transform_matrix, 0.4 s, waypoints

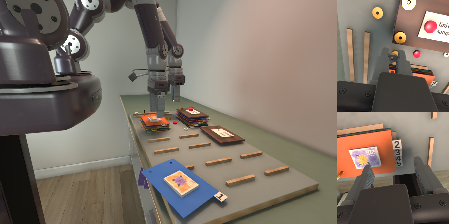R 346 56 102, 1 1 -100, 5 -100 -1, 75. L 482 197 118, 5 1 -100, 0 -100 -1, 17. Base. Camera 185 -514 261, 33 91 -26, 94 -34 3
right matrix: 0.999 0.046 0.005 0.346 0.045 -0.999 0.012 0.056 0.006 -0.012 -1.000 0.102; gripper: 0.075
left matrix: 0.999 -0.001 0.052 0.482 -0.001 -1.000 0.005 0.197 0.052 -0.005 -0.999 0.118; gripper: 0.017
base: 0.000 0.000 0.000

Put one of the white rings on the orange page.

right matrix: 0.985 0.174 0.008 0.327 0.174 -0.985 0.002 -0.108 0.009 -0.001 -1.000 0.093
left matrix: 1.000 -0.001 0.000 0.331 -0.001 -1.000 0.004 0.187 0.000 -0.004 -1.000 0.117; gripper: 0.015
